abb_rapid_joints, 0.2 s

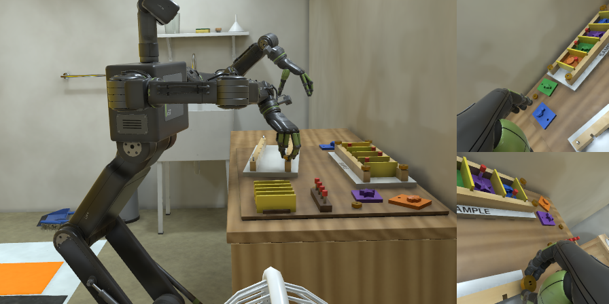R joints 91 1 -96 92 59 -108 121, 472 27 82, 0 -7 -100, 82 -57 4, 19, tips 15 29 124, 24 63 125, 7 64 125, -10 43 56, -22 41 51. L joints 38 79 -4 110 78 -91 20, 426 436 237, 0 0 -100, -100 0 0, 96, tips 15 12 123, 21 -106 124, 4 -106 125, -13 -107 122, -28 -104 102. Torso joints 405. Base. Camera 759 -1601 445, -28 94 -21, 96 28 -3
T_ROB_R: MoveAbsJ [90.6,1.4,-96.0,91.7,59.0,-108.2,120.6], vmax, fine, tool0;
T_ROB_R: g_MoveTo 19.1;
T_ROB_R: Set_thumb [15.1,29.2,124.2];
T_ROB_R: Set_index [23.6,62.6,124.9];
T_ROB_R: Set_middle [7.0,63.9,125.2];
T_ROB_R: Set_ring [-9.9,42.9,56.0];
T_ROB_R: Set_little [-21.7,41.4,51.2];
T_ROB_L: MoveAbsJ [37.9,78.6,-4.3,109.5,78.1,-90.7,20.0], vmax, fine, tool0;
T_ROB_L: g_MoveTo 96.0;
T_ROB_L: Set_thumb [15.0,12.0,123.1];
T_ROB_L: Set_index [21.1,-105.6,124.2];
T_ROB_L: Set_middle [4.0,-106.2,125.3];
T_ROB_L: Set_ring [-12.6,-106.9,121.5];
T_ROB_L: Set_little [-28.2,-104.4,102.2];
Set_torso [405.3];
Set_base [0.0,0.0,0.0];

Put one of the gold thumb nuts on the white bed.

T_ROB_R: MoveAbsJ [92.4,0.2,-97.8,90.2,61.8,-108.0,123.9], vmax, fine, tool0;
T_ROB_R: g_MoveTo 18.0;
T_ROB_R: Set_thumb [15.1,28.2,124.2];
T_ROB_R: Set_index [23.6,63.6,124.9];
T_ROB_R: Set_middle [7.0,64.9,125.2];
T_ROB_R: Set_ring [-10.0,43.2,55.8];
T_ROB_R: Set_little [-21.0,40.6,52.0];
T_ROB_L: MoveAbsJ [39.1,78.2,-4.9,109.4,77.9,-91.3,20.0], vmax, fine, tool0;
Set_torso [403.4];
